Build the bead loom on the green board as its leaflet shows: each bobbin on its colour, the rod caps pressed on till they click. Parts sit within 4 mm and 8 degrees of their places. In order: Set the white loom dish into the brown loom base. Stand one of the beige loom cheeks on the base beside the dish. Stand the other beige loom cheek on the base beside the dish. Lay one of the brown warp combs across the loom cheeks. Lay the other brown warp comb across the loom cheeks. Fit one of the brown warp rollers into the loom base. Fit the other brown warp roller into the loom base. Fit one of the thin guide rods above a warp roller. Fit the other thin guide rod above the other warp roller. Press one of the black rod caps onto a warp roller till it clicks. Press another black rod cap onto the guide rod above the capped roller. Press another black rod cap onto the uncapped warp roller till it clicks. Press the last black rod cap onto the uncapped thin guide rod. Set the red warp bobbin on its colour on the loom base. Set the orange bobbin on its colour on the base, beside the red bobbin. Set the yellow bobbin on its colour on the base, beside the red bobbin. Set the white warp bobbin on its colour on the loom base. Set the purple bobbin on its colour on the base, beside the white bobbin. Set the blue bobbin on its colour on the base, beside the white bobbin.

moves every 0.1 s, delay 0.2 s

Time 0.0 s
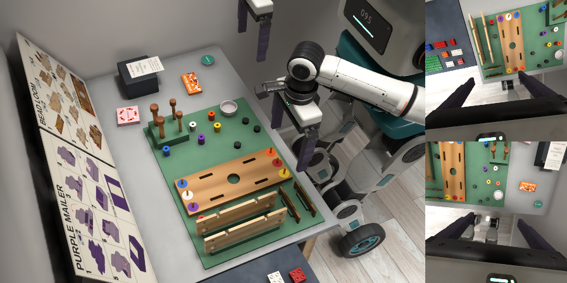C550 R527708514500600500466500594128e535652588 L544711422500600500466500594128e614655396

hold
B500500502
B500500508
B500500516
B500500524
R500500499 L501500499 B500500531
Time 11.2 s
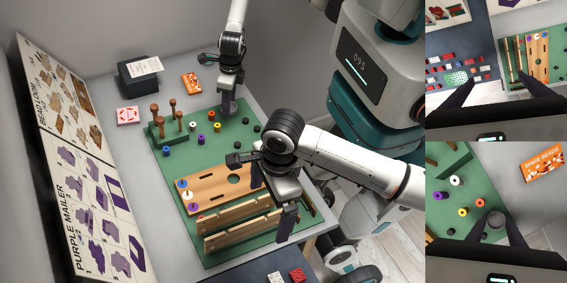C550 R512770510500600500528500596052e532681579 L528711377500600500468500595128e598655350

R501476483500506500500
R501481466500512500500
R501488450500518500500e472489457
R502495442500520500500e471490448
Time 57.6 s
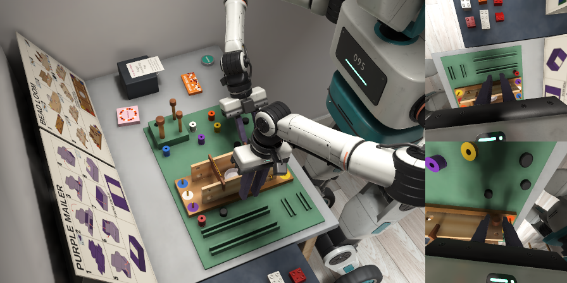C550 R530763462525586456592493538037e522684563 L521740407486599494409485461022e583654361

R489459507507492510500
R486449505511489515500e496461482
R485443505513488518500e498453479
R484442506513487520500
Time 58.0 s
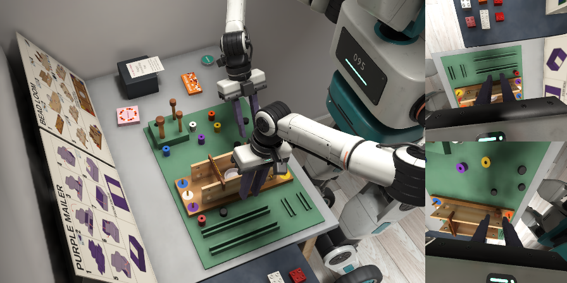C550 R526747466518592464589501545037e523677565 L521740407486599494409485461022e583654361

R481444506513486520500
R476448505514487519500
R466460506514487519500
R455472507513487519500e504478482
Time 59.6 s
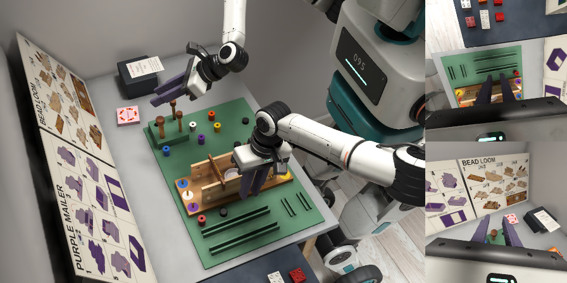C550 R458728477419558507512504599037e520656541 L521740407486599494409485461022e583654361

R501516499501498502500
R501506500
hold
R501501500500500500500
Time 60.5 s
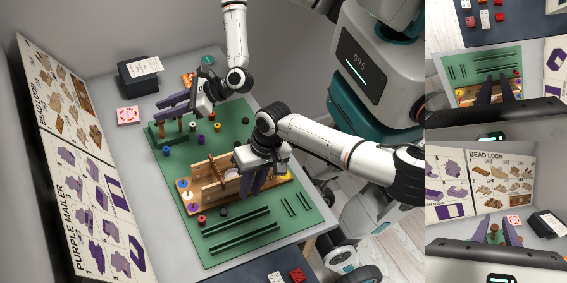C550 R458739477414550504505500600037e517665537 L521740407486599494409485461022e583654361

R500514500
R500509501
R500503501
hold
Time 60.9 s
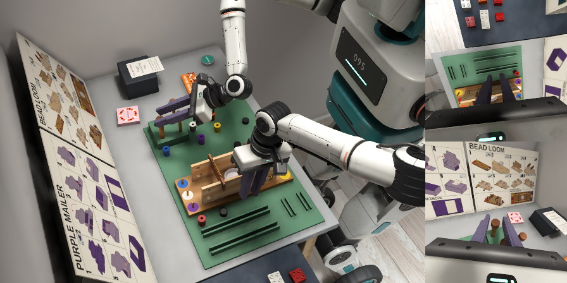C550 R458746476414550504504499600037e516669535 L521740407486599494409485461022e583654361

hold
R500500500500500500476
hold
hold
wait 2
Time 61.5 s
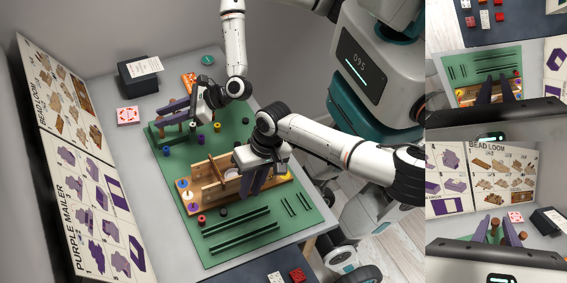C550 R458746477413550504504499600037e516669535 L521740407486599494409485461022e583654361

hold
R500498500
R500489500
R500478500499501500500
R502473499497503497500
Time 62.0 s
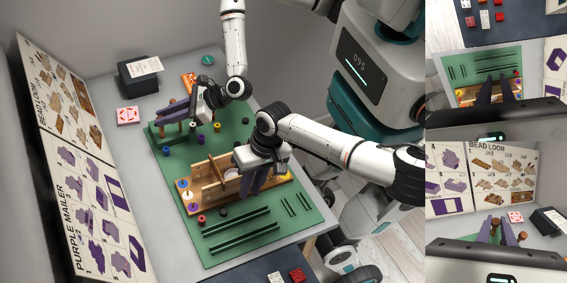C550 R458746477414550504504499600025e516669535 L521740407486599494409485461022e583654361

R504476499494505492500e506481508
R506489499490509487500
R507501498487512483500
R509508497486513481500
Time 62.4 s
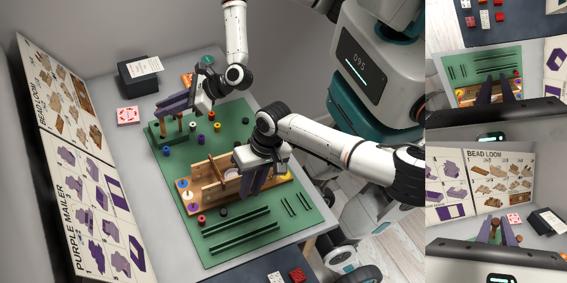C550 R459736476417555505509504600025e518662538 L521740407486599494409485461022e583653361

R510508496486513481500
R510507496486513482500
R510507496486513482500
R510507496485513481500
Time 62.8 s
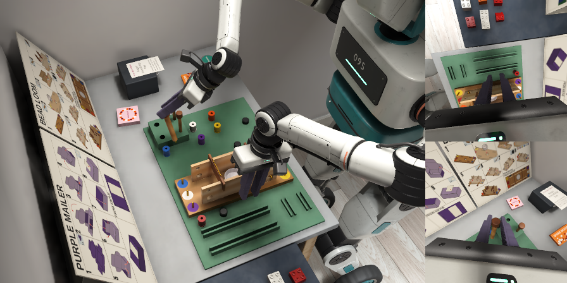C550 R463738475436577506531518593025e518662541 L521740407486599494409485461022e583653361

R511506495485513481500
R511506495486513481500
R510506494486513481500
R510506494485513481500
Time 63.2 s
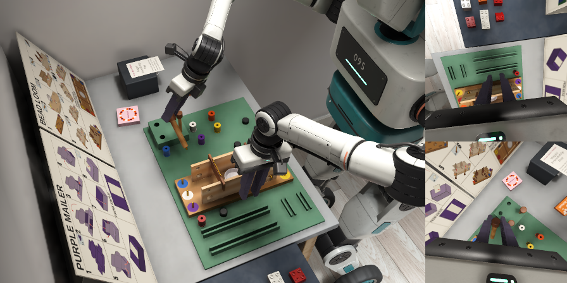C550 R468741473461592498555525580025e518666545 L521740407486599494409485461022e583653361

R510506494485513482500
R510510494486513482500
R510516494486513482500
R510527493486513482500
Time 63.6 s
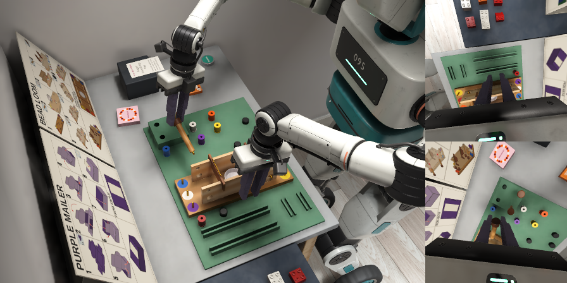C550 R472743471487597482576522561025e517672549 L521740407486599494409485461022e583653361

R509536494487512484500
R506534495492507490500
R503526495496503496500
R502514496499501499500
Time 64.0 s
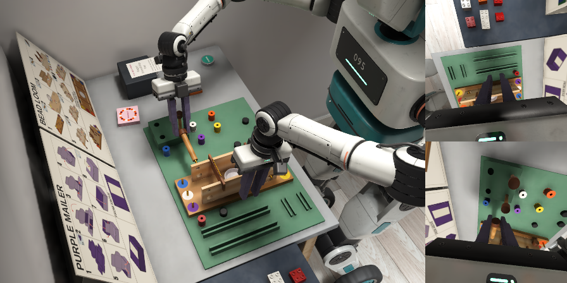C550 R476755468507593463591510541025e517683552 L521740407486599494409485461022e583653361

Re499498498
hold
hold
R501502499498500499500
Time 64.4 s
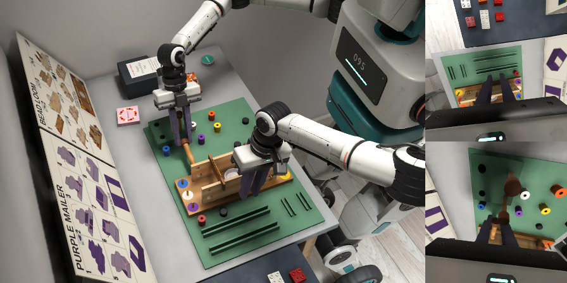C550 R477762466510591460592507538025e517687551 L521740407486599494409485461022e583654361

R502505497497499498500
R502506496497499498500
R502505494497500499500
R502502494
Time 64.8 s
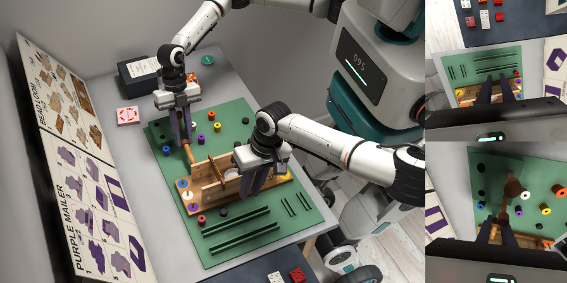C550 R478763466511590458592507539025e517688551 L521740407486599494409485461022e583654361

R503501494
R503500493
R503500493
hold
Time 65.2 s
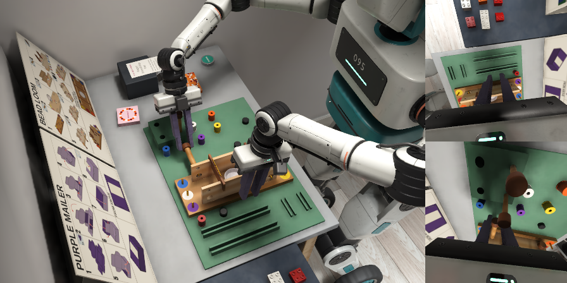C550 R479764463512589455592507539025e517689551 L521740407486599494409485461022e583654361

hold
hold
R503500492
R507501483
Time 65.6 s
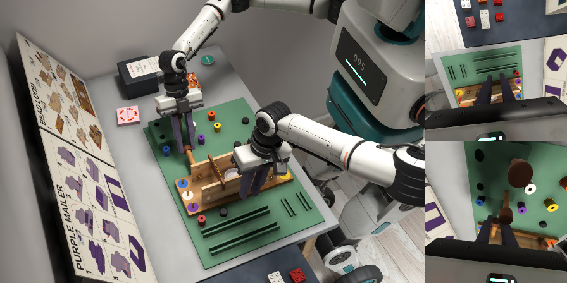C550 R480764462512589456592507539025e517689550 L521740407486599494409485461022e583654361

R510502477
R511502475499500499500
R510502475498499499500
R509501478497500499500
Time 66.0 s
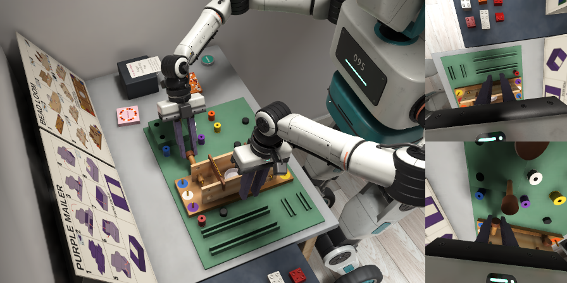C550 R482765455512589455592507539025e516690546 L521740407486599494409485461022e583654361

R506501484
R505500489498500500500
R503500491
R503500492
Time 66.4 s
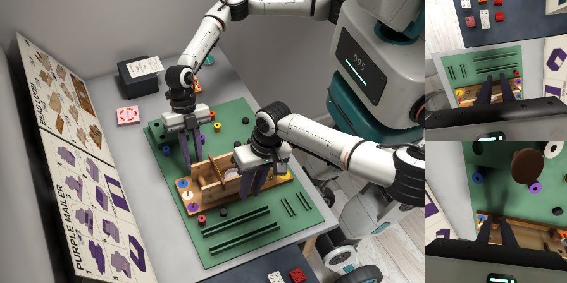C550 R486765446513587453592507539025e515691541 L521740407486599494409485461022e583654361

hold
hold
hold
R500500500501500500512
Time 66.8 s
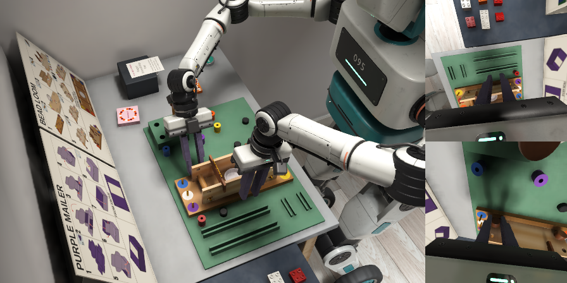C550 R487765443513587452592507539025e515692539 L521740407486599494409485461022e583654361

hold
hold
hold
hold
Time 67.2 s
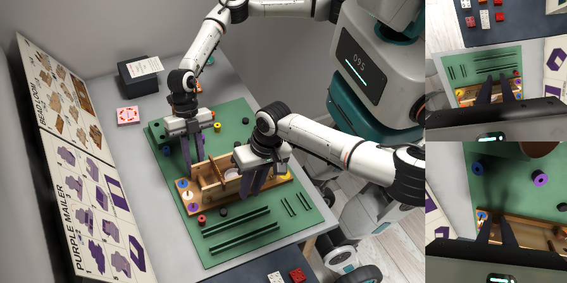C550 R487765443513587453592507539025e515691539 L521740407486599494409485461022e583654361

hold
R500498501
R499492505
R498483508
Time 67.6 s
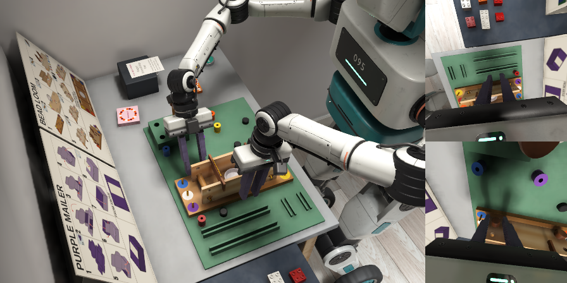C550 R487765443513587453592507539037e515691539 L521740407486599494409485461022e583654361

R497474510500499500500
R497467511501498501500
R497455510503497504500e501471506
R497444508504496506500
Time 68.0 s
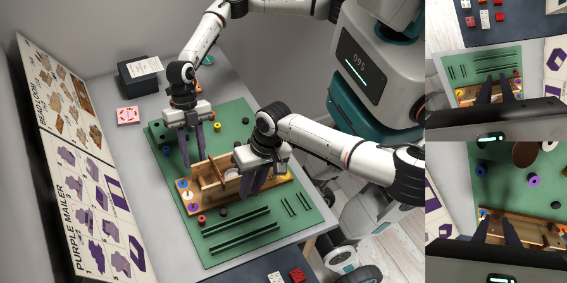C550 R486758446513587453592507539037e515688542 L521740407486599494409485461022e583654361

R497439507505495506500
R498440508506494506500
R497440510508493509500
R495445513509491512500
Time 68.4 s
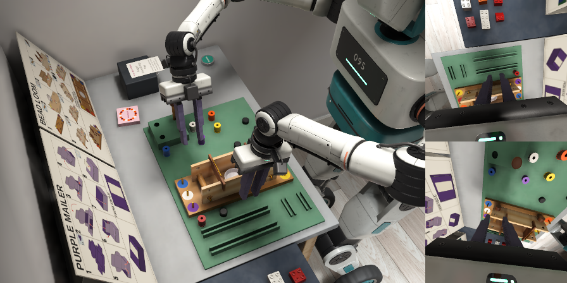C550 R485736450509590458589512545037e516675544 L521740407486599494409485461022e583653361

R494461517512488515500
R492480520514486517500
R491493520514486518500e507481500
R492498520514486518500
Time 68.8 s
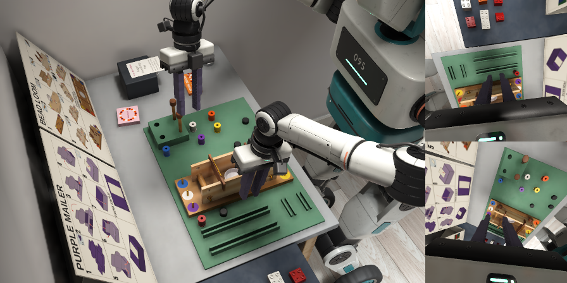C550 R483713456497596471579520559037e518661541 L521740407486599494409485461022e583653361

R492499521514486518500
R491499520514486518500
R491499520515486518500
R491498519515486518500
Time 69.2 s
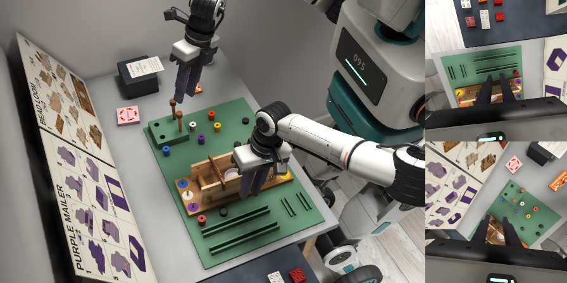C550 R479711465474596489557524578037e521654543 L521740407486599494409485461022e583654361

R491500519514486518500
R492506519514486518500
R491520518514487518500
R492537516513487517500
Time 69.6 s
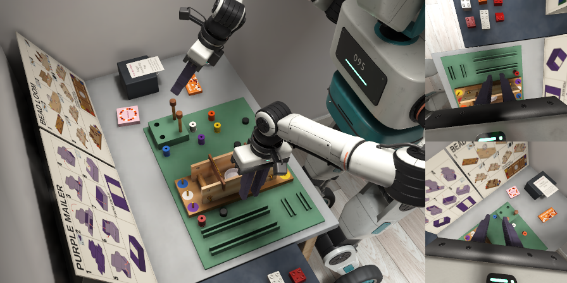C550 R475710473450586501532518593037e523651547 L521740407486599494409485461022e583654361

R494549514511489514500e493516502
R496552510508491511500
R498543506505494507500
R499530503503497504500
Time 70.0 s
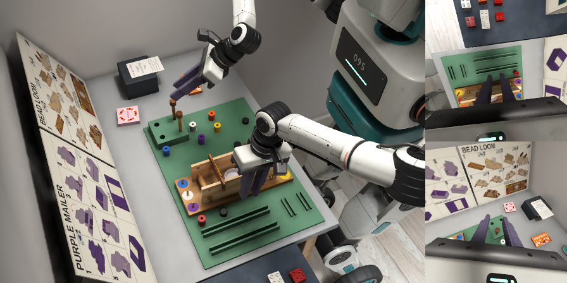C550 R472725481429570504511505599037e522656550 L521740407486599494409485461022e583654361

R499515501
hold
R500500500500500500500
hold
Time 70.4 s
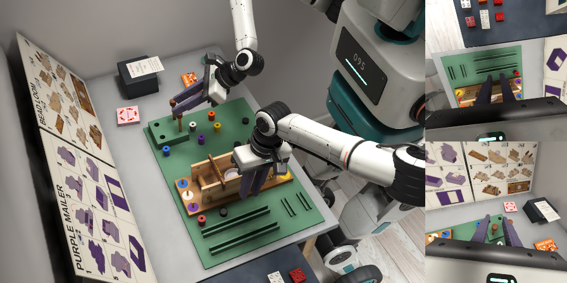C550 R471739482424565504504500600037e519663547 L521740407486599494409485461022e583653361

R500501500500500500494
R499508501
R499515501
R500517501
R500515500
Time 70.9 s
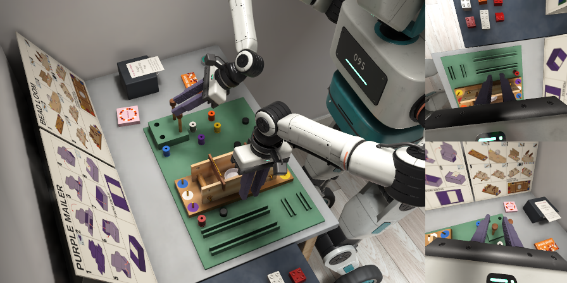C550 R471740482424564504504500600037e519664547 L521740407486599494409485461022e583653361

R500509500
hold
hold
hold
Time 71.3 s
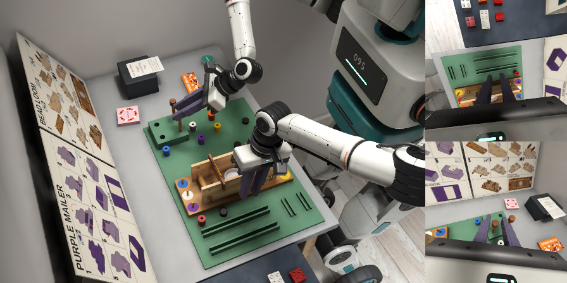C550 R471746483424564504505500600031e518667546 L521740407486599494409485461022e583653361

hold
R500500500500500501478
hold
hold
hold
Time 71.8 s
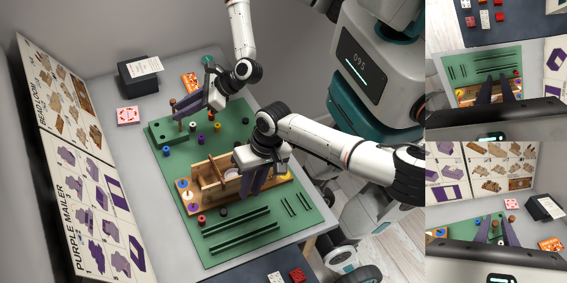C550 R471746483423564504504500600031e518667546 L521740407486599494409485461022e583653361

hold
hold
R500495500
R500485500
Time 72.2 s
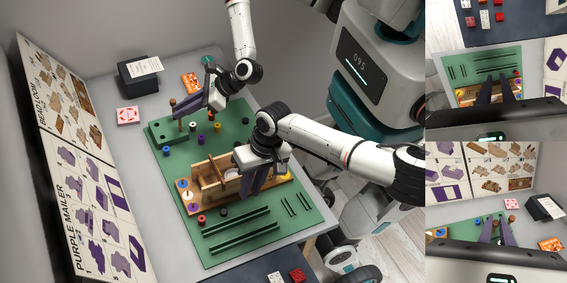C550 R471746483423564504504500600019e518667546 L521740407486599494409485461022e583653361

R500476499499501498500
R501472498497503495500
R500480496493506491500
R500495493490509486500
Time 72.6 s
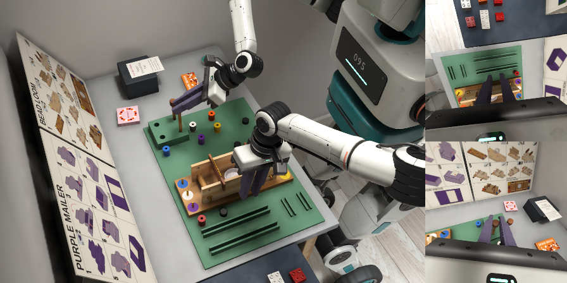C550 R471739482425566504505501600019e519664547 L521740407486599494409485461022e583653361

R501506490487511483500
R501509489486511482500
R502508489486511482500
R502507489486512482500e499506502
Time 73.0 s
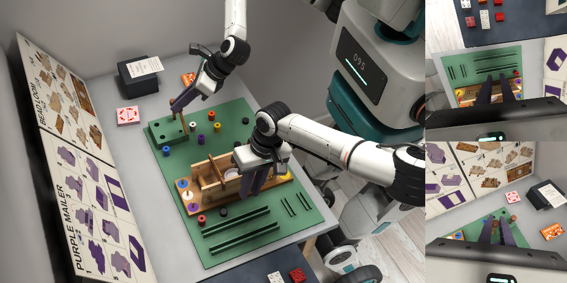C550 R472737479441581501521514597019e520662550 L521740407486599494409485461022e583653361

R502508489486512482500e499507502
R502508490486511483500
R503509492486511483500
R503509493486511482500
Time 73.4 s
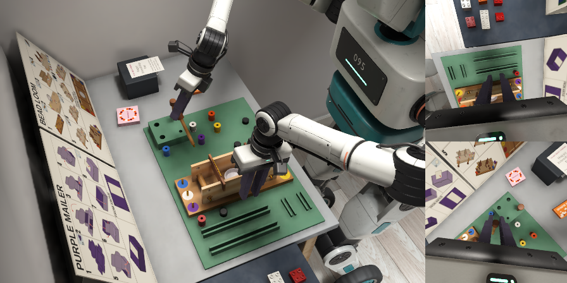C550 R472741474465593491543524587019e519665550 L521740407486599494409485461022e583654361

R503510494486511482500
R504511495486512482500
R504510495486512482500
R503509495486512482500
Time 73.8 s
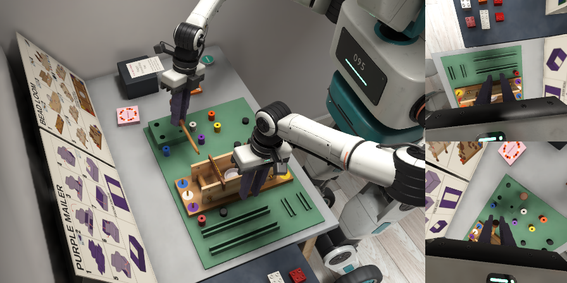C550 R474745471488596475564526572019e519672553 L521740407486599494409485461022e583654361

R503509495486511482500
R503509495486511483500
R503509495486511483500
R502510495487511484500
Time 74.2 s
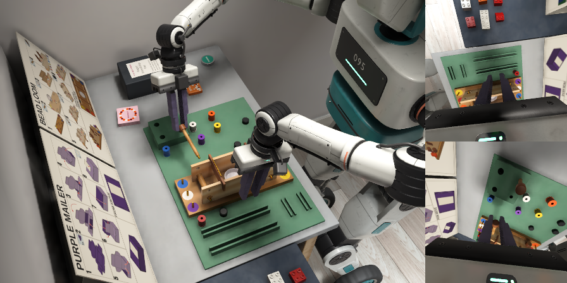C550 R475749469508589456582519554019e519681555 L521740407486599494409485461022e583654361

R502512496490509487500
R502516496495505493500
R501515496498502498500
R501508497
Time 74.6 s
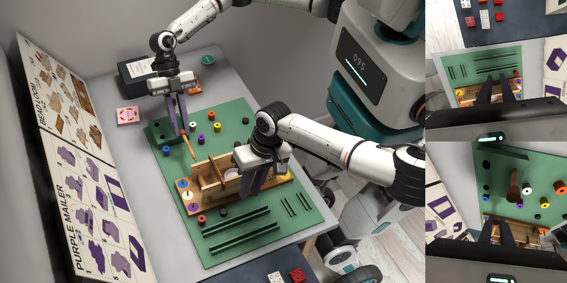C550 R476754467519577440592508538019e519690557 L521740407486599494409485461022e583654361

hold
hold
hold
R502500497
R504501494
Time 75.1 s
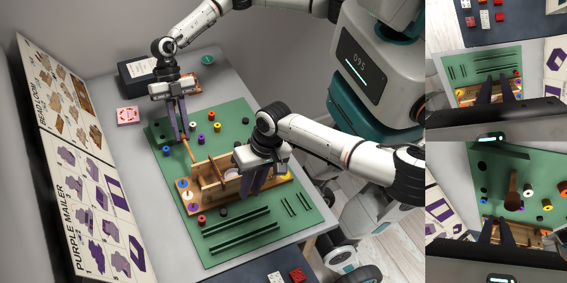C550 R477757466518577439592508537019e519692557 L521740407486599494409485461022e583654361

R504501493
R503500493
R503500492
R503500492
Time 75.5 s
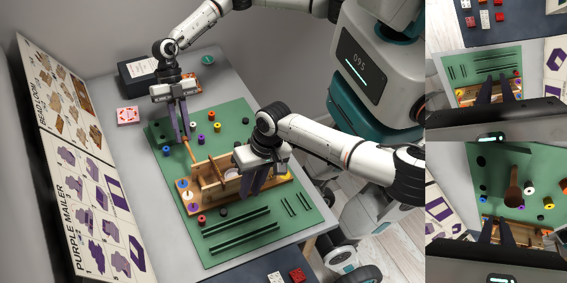C550 R478757464519577439592508538019e519692556 L521740407486599494409485461022e583654361

R502500496
hold
hold
R500500500
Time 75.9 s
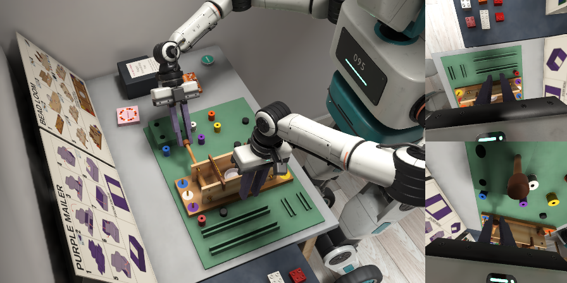C550 R479757461519577439592508538019e519692555 L521740407486599494409485461022e583654361

R501500499
R503500492500499499500e498497494
R506500484
R509500477
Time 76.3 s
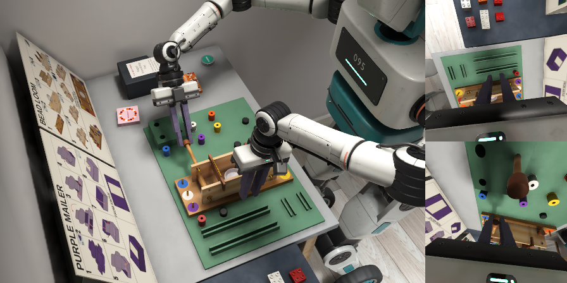C550 R479757461519577439592508537019e519692555 L521740407486599494409485461022e583654361

R510500475
R509500476
R508500479
R507500484
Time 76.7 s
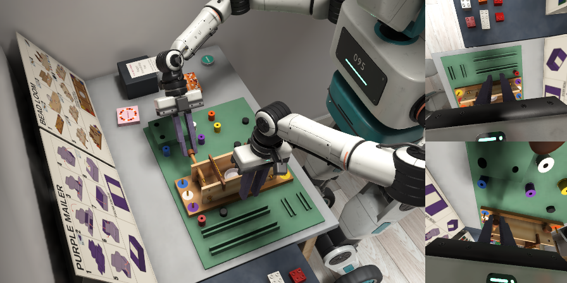C550 R483757451520577439592507538019e517692550 L521740407486599494409485461022e583654361

R505500489
R503500492
R503500493
R502500495
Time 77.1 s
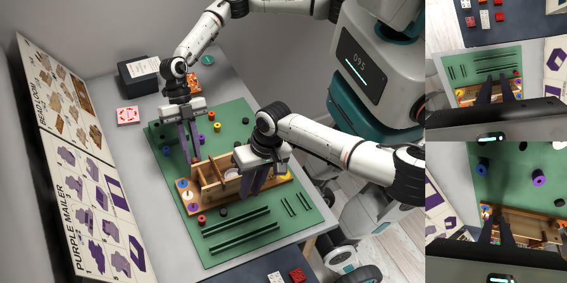C550 R486757444520577439592507538019e516692546 L521740407486599494409485461022e583654361

hold
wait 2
R500499500500500500512
hold
hold
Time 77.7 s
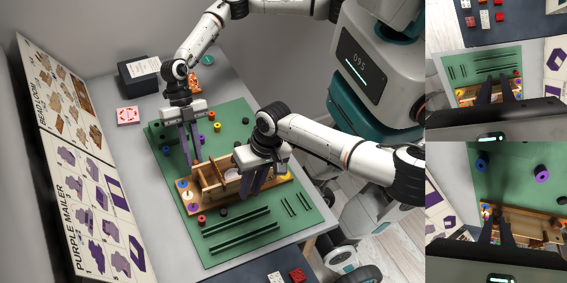C550 R486757443520577439592507538019e516692544 L521740407486599494409485461022e583654361

hold
R499497503
R497491509
R495485514500499501500
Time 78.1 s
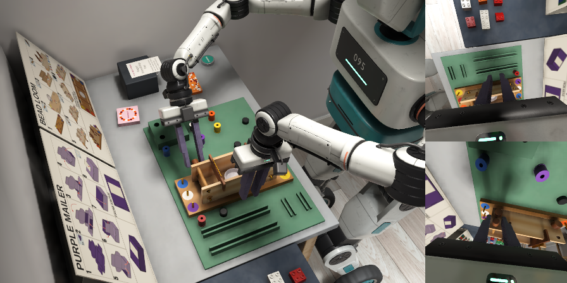C550 R486757443520577439592507538031e516692544 L521740407486599494409485461022e583654361

R495484517502498503500
R494487519506495507500
R493492521510492512500
R493496522512490516500e501475503
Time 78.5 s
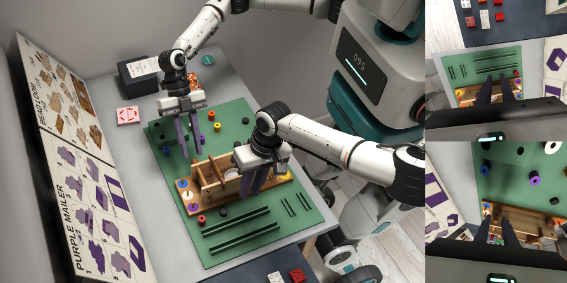C550 R485752448519578440591509540031e516689548 L521740407486599494409485461022e583654361

R492496523513489518500e501475502
R491495524514488518500
R491496525515488518500
R491495524514489518500
